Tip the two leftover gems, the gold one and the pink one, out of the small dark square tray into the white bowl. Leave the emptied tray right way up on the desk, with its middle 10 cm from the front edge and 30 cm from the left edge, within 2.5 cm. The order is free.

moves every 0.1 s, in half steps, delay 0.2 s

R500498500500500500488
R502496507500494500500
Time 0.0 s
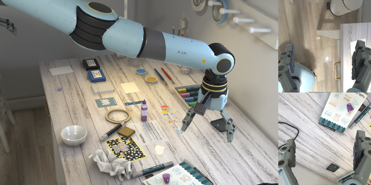C530 R552662477500600500412500547104e477581468 L354673671520590539594471519104e306641580

R505492519501484498500
R510490530501472496500
R514486538502466494500
R516484542502462494500
R516484545500462493500
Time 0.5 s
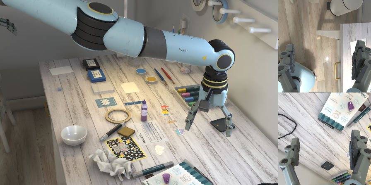C530 R554660482502600500405502532092e477582469 L354673671520590539594471519104e306641580

R513484545500462493500
R514484544500462493500
R514482544500462493500
R516482545499462492500
R516482545499462492500
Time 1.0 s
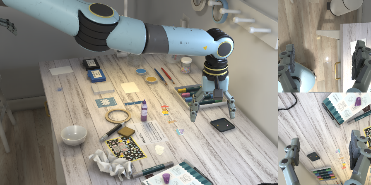C530 R558656493508600503400508498092e478584473 L354673671520590539594471519104e306641580

R516484545500462490500
R516482545499462489500
R514482544499462489500
R516482545499464489500
R516482545497464488500
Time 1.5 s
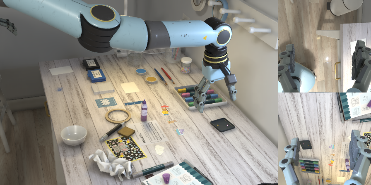C530 R562652505515599505408515465092e479586477 L354673671520590539594471519104e306641580

R516482548497464488500
R516482548496464489500
R516482548495464486500
R516482548494464485500
R516482545494464485500
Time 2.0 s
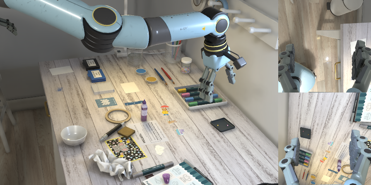C530 R567647518524597508428523434092e480589483 L354673671520590539594471519104e306641580

R516482548494464485500
R518482546492466484500
R518482549492466484500
R519480547491466483500
R518482549491466483500
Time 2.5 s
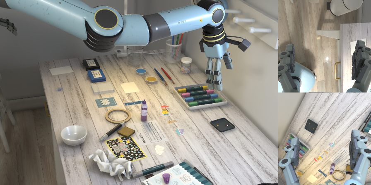C530 R571643529532594510453525415092e480591490 L354673671520590539594471519104e306641580

R516480548489468481500
R516482548489468481500
R517480546489468481500
R517482546487468480500
R517480546486470479500
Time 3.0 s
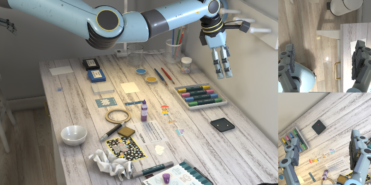C530 R576639541543589512484521404092e480594499 L354673671520590539594471519104e306641580

R516480548485470481500
R516480548485470481500
R516480548485470481500
R513480545483472479500
R513480543482474481500
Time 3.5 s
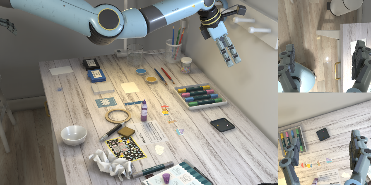C530 R580634553554583514513508401092e479595508 L354673671520590539594471519104e306641580

R511482539483476482500
R510482536485480483500
R506488525489486489500
hold
hold
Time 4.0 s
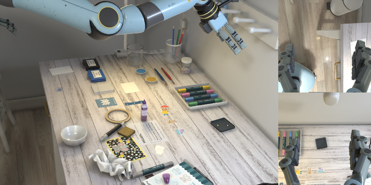C530 R583630563563577514532491406092e478595515 L354673671520590539594471519104e306641580

R500498497
hold
hold
hold
R498498499
hold
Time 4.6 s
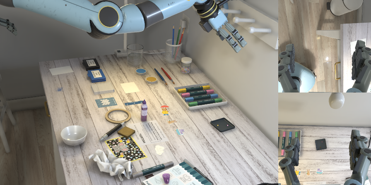C530 R583630563563576514533490406092e478595516 L354673671520590539594471519104e306641580

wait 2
R498502499 L498502499
R498508499e500512497 L498508499e500510500
R500518500e500522497 L498518499e500520500
R500528500e501532498 L500528500e500530500
R500536500e501538498 L500536500e500538500
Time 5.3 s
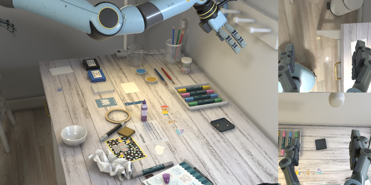C530 R583632563563576514533490406092e478597515 L353675671520590539594471519104e306643580

R500544500e500546497 L500544500e500544500
R500552500e500550497 L500552500e498546499
R500556500e498550499 L500556500e500546497
R500552500e500550497 L498552499e500546497
R500548500e500550497 L498548499e498546499
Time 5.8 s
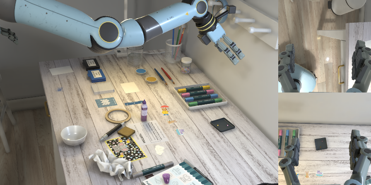C530 R583644563563576514533490406092e478608515 L354687671520590539594471519104e306654580

R498544499e501548496 L500546500e500546500
R498542499e501546496 L500542500e502544501
R500542500e501546498 L500542500e500544500
R500542500e501546498 L498540499e500546500
R500544500e501548498 L498546499e500546500
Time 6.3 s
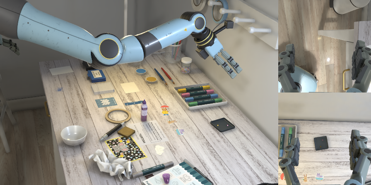C530 R583656563563576514533490406092e479620515 L354699671520590539594471518104e306665579

R500542500e502548497 L500542500e502546501
R498544499e502548497 L500544500e502546501
R498546499e501548496 L500546500e500546500
R498544499e502548497 L498546499e500546500
R500544500e502548497 L498544499e500546500
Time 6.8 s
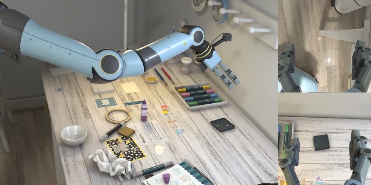C530 R583667563563576514533490406092e479632514 L353711671520590539594471518104e306677579

R500544500e502548497 L500544500e502546501
R500544500e502548497 L500544500e502546501
R500544500e502548497 L500542500e502546501
R498544499e502548497 L498544499e502546501
R498542499e504546495 L498542499e502546501
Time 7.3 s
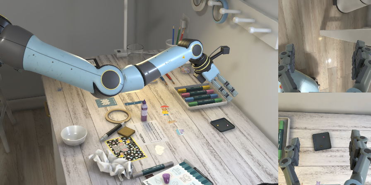C530 R583679563563576514533490406092e480645513 L353722671520590539594471518104e306689580

R500542500e504546495 L500544500e502546501
R500542500e502546497 L500542500e500546503
R500544500e504546495 L500544500e502546501
R500540500e504546495 L500540500e500546503
R500534500e505544494 L500534500e502546504
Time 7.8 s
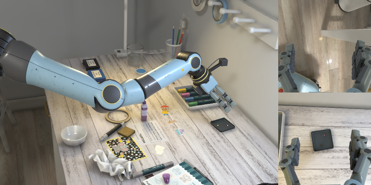C530 R583690563563576514533490406092e480657512 L353733671520590539594471518104e306701580

R500524500e506538492 L500526500e502542504
R498514499e505526494 L500516500e502528504
L500506500
hold
hold
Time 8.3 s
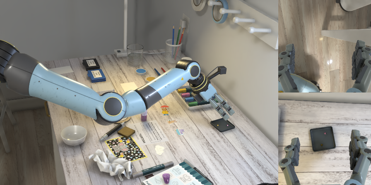C530 R583696563563576514533490406092e481664511 L354739671520590539594471518104e306709580

hold
R500502500
R500502500
R507516500501498498500
R514534501501496498500
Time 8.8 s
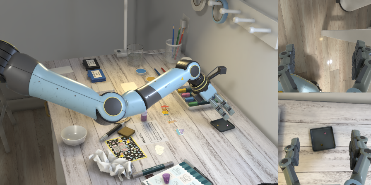C530 R583696563563576514533490406092e481664511 L354739671520590539594471518104e306709580

R514548501
R510548500500498500500
R506542499
R503534500
R500522500
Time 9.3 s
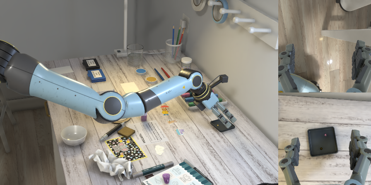C530 R586706563563576516535491407092e481665515 L354739671520590539594471518104e306709580

hold
hold
hold
R500500500
R500506500
R500510500
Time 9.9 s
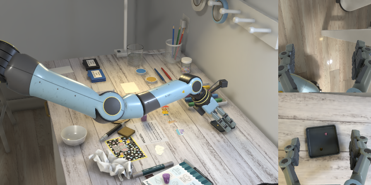C530 R586709563563576516535490407092e480666516 L354739671520590539594471518104e306709580

R498510499
R500510500
R500510500
R499512502
R497510500
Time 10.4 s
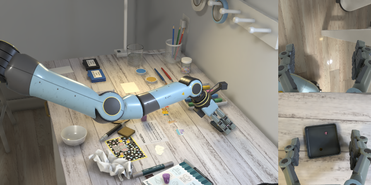C530 R586712563563576516535490407092e480666517 L354739671520590539594471518104e306709580

R498498499
hold
hold
hold
hold
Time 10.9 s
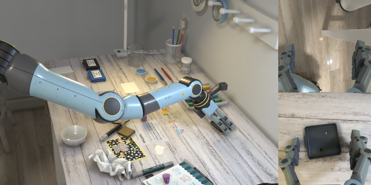C530 R586712563563576516535491407092e480667516 L354739671520590539594471518104e306709580

R500500500
R500498500
R499496502
R500494500500498500469
R498494499
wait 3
